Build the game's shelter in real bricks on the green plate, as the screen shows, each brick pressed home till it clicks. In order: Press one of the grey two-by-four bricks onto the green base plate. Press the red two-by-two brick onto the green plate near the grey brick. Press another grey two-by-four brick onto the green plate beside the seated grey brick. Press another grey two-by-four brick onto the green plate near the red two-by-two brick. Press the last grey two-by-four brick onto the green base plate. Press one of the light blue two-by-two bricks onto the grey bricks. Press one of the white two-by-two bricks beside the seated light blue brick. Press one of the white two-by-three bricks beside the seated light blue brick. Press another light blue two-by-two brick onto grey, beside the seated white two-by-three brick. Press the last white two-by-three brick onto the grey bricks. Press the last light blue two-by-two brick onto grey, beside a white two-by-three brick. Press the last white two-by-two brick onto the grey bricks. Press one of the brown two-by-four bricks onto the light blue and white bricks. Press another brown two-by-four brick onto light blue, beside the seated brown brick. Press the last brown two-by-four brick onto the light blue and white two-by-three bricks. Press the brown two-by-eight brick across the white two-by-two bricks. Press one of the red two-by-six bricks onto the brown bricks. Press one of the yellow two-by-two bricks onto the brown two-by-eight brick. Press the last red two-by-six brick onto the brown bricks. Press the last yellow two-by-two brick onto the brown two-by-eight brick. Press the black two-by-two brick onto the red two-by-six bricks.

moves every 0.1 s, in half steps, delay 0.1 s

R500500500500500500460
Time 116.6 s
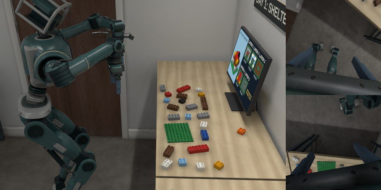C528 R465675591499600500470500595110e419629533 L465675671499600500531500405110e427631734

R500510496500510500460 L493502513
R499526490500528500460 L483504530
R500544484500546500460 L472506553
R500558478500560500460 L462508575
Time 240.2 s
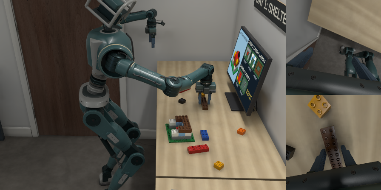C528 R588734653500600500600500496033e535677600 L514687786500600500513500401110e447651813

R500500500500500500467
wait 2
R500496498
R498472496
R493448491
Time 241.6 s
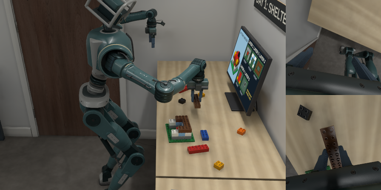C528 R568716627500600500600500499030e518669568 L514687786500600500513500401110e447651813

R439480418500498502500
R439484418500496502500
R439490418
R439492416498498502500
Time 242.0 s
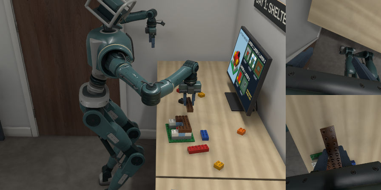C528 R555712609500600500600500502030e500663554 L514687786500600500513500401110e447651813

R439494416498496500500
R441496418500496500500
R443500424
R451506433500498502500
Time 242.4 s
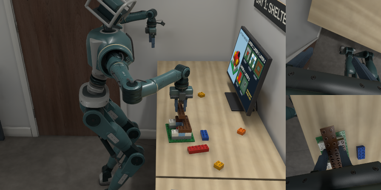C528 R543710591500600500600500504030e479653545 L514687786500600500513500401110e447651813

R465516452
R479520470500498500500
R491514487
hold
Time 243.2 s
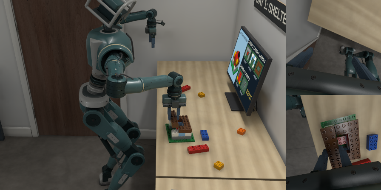C528 R536716582500600500600500505030e472649544 L514687786500600500513500401110e447651813

R504520500
R504516500
R500516500
R500516500
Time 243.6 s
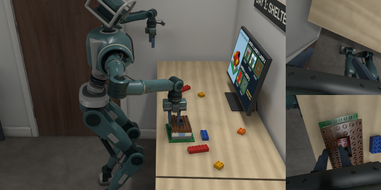C528 R536721581500600500600500505030e473650544 L514687786500600500513500401110e447651813

R500516500
R500520500
R500526500
hold
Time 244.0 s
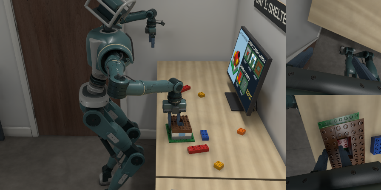C528 R536722581500600500600500505030e473650544 L514687786500600500513500401110e447651813

hold
hold
R500514500
R500508500
R500504500
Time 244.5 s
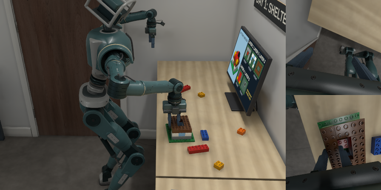C528 R536723581500600500600500505030e473650544 L514687786500600500513500401110e447651813

R500500500500500500510
R500500500500500500508
hold
hold
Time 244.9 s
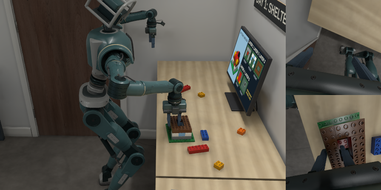C528 R536723581500600500600500505038e473650544 L514687786500600500513500401110e447651813

R500496500
R500472502
R501450510
R509454543500506500500
R519472580500512500505
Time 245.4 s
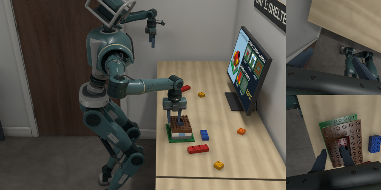C528 R537716583500600500600500504038e474650545 L514687786500600500513500401110e447651813

R525490602500518500500
R528502608500524500500
R526508610500526500500e601550537
R526508610500526500500
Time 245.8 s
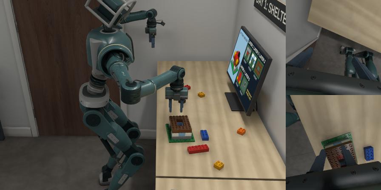C528 R541714602500600500600500492043e489659548 L514687786500600500513500401110e447651813

R526506608500526500500
R524508610502526500500
R526508610502526500500
R526506608500524500500
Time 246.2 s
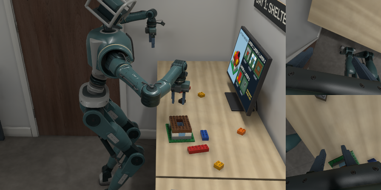C528 R547716629500600500596500471043e515671565 L514687786500600500513500401110e447651813

R526506608500524500500
R524508610502526500500
R524508610502526500500
R526506608500524498500e554494595
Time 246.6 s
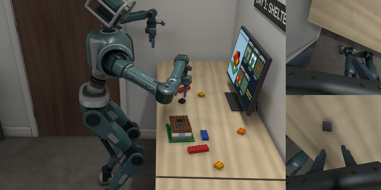C528 R552717649499600500590501456043e526675580 L514687786500600500513500401110e447651813

R526506608500524498500e548482593
R526506608502526500500e539488598
R524508608502526500500
R524508608502524500500
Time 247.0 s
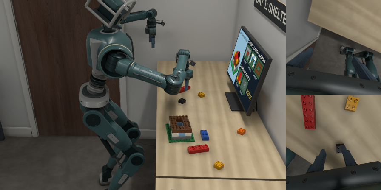C528 R558719676499600500578500437043e538674607 L514687786500600500513500401110e447651813

R523512602502524498500
R522518592500524498500
R517524565500522500500
R510526537502516500500
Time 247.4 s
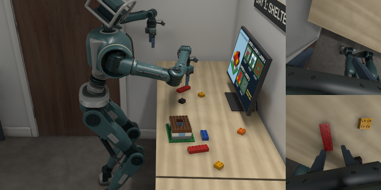C528 R562721695500600499567500426043e539674624 L514687786500600500513500401110e447651813

R504518516502508500500
hold
hold
hold
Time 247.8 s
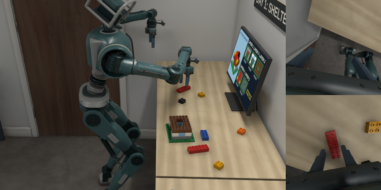C528 R563724700499600500561500421043e539675629 L514687786500600500513500401110e447651813

hold
R502516498
R502532498
R500540498
R500536500
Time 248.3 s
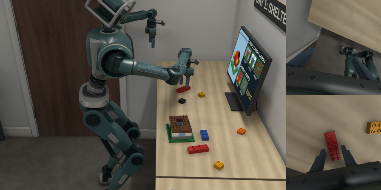C528 R563729700499600500561500421043e538677629 L514687786500600500513500401110e447651813

R500522502
R500510500
R500504500
hold
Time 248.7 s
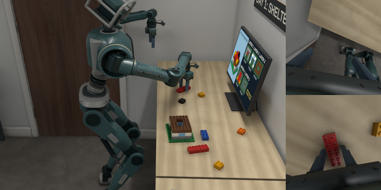C528 R563733700500600500561500421043e537679629 L514687786500600500513500401110e447651813

hold
R500500500500500500460
R500500500500500500460
R500500500500500500462
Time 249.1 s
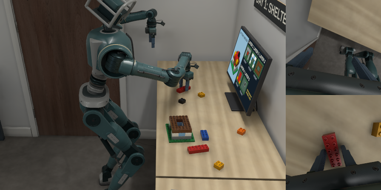C528 R563733700500600500561500421033e537679629 L514687786500600500513500401110e447651813

hold
R500496500
R498474496
R497450486
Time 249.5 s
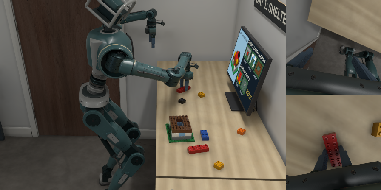C528 R563732700499600500561500421030e538678629 L514687786500600500513500401110e447651813

R493448456500504500500
R490462425500508500500
R486476405500510500500
R483484399500512500500
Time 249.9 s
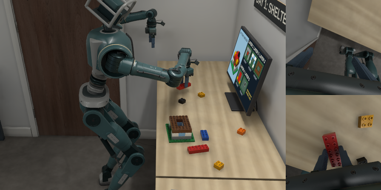C528 R561723688500600500558500419030e538675614 L514687786500600500513500401110e447651813

R483488399500514502500
R483488399498516502500
R485486399498516500500
R483488397498514500500
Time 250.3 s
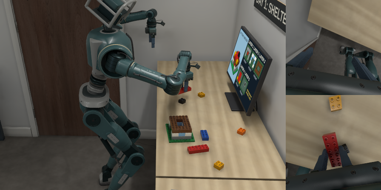C528 R558720669500600500551500414030e535675598 L514687786500600500513500401110e447651813

R483488399500514502500
R483488399500514502500
R485486399500514500500
R485486399498514500500
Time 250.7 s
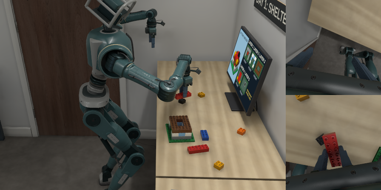C528 R555717647500600500541500409030e526673578 L514687786500600500513500401110e447651813

R485486399498514500500
R483488399500514500500
R483488399500514500500
R483488399500514502500
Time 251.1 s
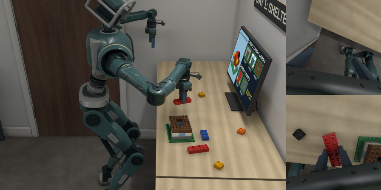C528 R551714622500600500530500404030e507667558 L514687786500600500513500401110e447651813

R485486399500514502500
R483486399500514500500
R483486399498516500500
R485488399498516500500
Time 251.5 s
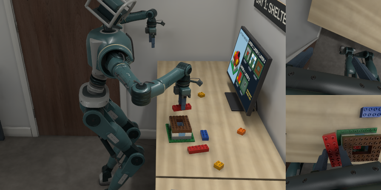C528 R548712603500600501521501402030e494661550 L514687786500600500513500401110e447651813

R486494407500514500500
R487502417500514500500
R490512441498512500500
R494518464498508500500
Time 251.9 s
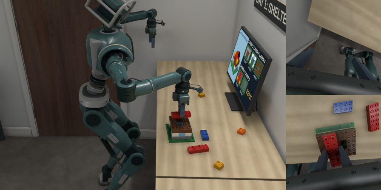C528 R545711581500600500508500400030e478653545 L514687786500600500513500401110e447651813

R498512484
R499504494500502500500
hold
hold
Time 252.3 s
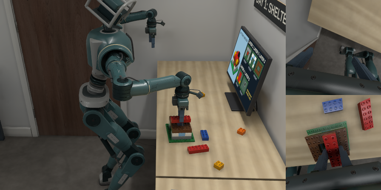C528 R544713578500600500505500400030e477652545 L514687786500600500513500401110e447651813

R500510500
R502520500
R502520500
R502516502
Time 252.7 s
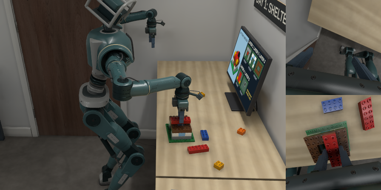C528 R544715578499600500505500400030e478653545 L514687786500600500513500401110e447651813

R500514500
R500516500
R500524500
R500528500
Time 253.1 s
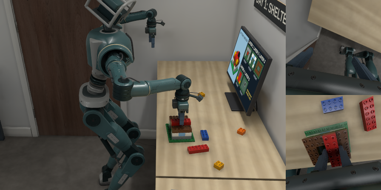C528 R545717578500600500505500400030e478653545 L514687786500600500513500401110e447651813

R498524500
hold
hold
R498516500
R498508500
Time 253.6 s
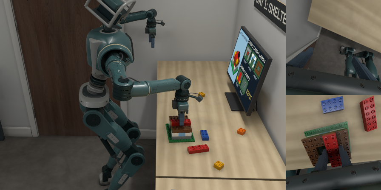C528 R545717578500600500505500400030e478653545 L514687787500600500513500401110e447651813

R498504500
R500502500500500502510
R500500500500500502508
hold
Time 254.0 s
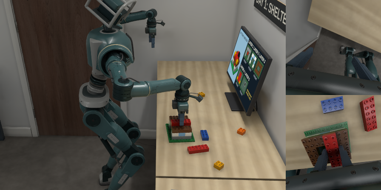C528 R545718578500600500505500400038e478653545 L514687786500600500513500401110e447651813

hold
R500496500
R500472502
R503450510
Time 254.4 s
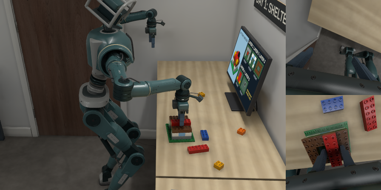C528 R545715578500600500505500400038e478653545 L514687786500600500513500401110e447651813

R516458540500498500500
R532480573500494500505
R540498588500490500500
R540508592500490500500
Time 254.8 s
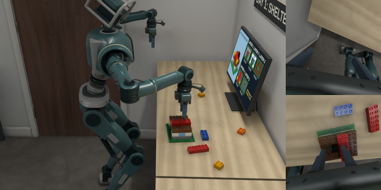C528 R550709591500600500509500400043e489659548 L514687786500600500513500401110e447651813

R540512594500490500500e585536539
R542512594500490500500e583530545
R542512594500488500500
R540512594500488500500
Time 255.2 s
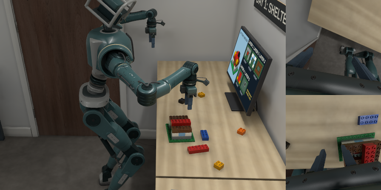C528 R559712612499600499517500402043e508666558 L514687786500600500513500401110e447651813

R540510592502488500500
R540512592502488500500
R540512594500490498500
R540512594500490498500
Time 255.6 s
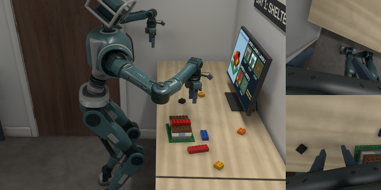C528 R568714632500600500526500403043e523671573 L514687786500600500513500401110e447651813

R540512592500488500500
R542510592500488500500
R540510594502488500500
R540510594502488498500
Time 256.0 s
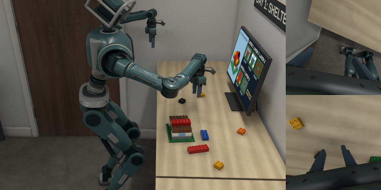C528 R577717653499600500534500406043e534673592 L514687786500600500513500401110e447651813

R540512592500488498500
R540514592500490500500
R537518584502490500500
R532522573502488498500
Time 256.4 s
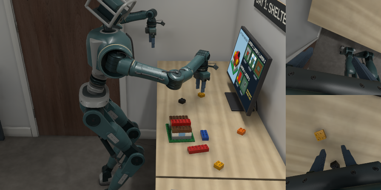C528 R585720672499600500542500409043e539671613 L514687786500600500513500401110e447651813

R524524552500490498500
R515524531500492498500
R507516511
hold
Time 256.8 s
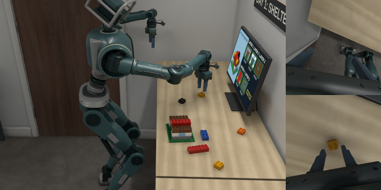C528 R588724680500600499547500412043e540671622 L514687786500600500513500401110e447651813

hold
hold
R498518500500498500500
R498536500500496500500
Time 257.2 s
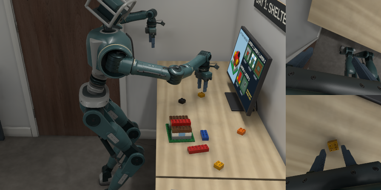C528 R588725680500600500547500412043e540672622 L514687786500600500513500401110e447651813

R498542500
R500534500
R500522500
R500512500
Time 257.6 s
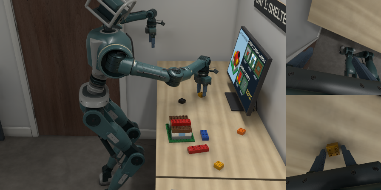C528 R588733680500600500549500413043e539675623 L514687786500600500513500401110e447651813

hold
hold
R500500500500500500460
R500500500500500500460
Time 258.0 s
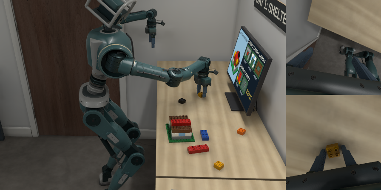C528 R588734680500600500549500413042e539676623 L514687786500600500513500401110e447651813

R500500500500500500460
R500500500500500500467
hold
hold
R500496500
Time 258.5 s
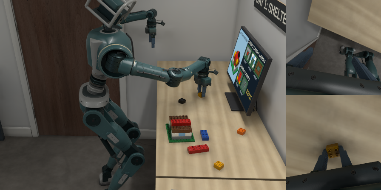C528 R588734680500600500549500413030e539676623 L514687786500600500513500401110e447651813

R498472496
R495448488500498500500
R482448462500494500500
R469460433500488502500
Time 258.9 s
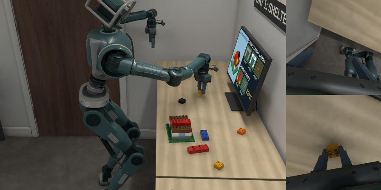C528 R587726678501600500550500413030e539673621 L514687786500600500513500401110e447651813

R461472414500480502500
R458478408500474502500
R456482406500474502500
R456484406500474500500
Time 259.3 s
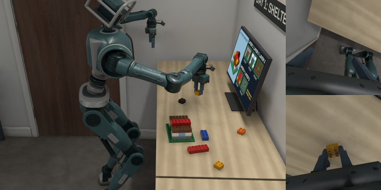C528 R579720660500600500563500422030e537672601 L514687786500600500513500401110e447651813

R456484406498472500500
R456484408498472502500
R456482408500474502500
R458482408500474502500
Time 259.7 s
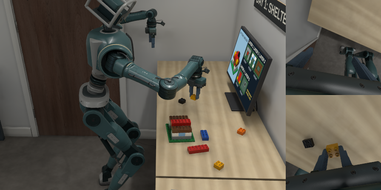C528 R568716637500600500578500438030e525670576 L514687786500600500513500401110e447651813

R458482408500474502500
R456482408500474500500
R456482408498474500500
R456484408498474502500
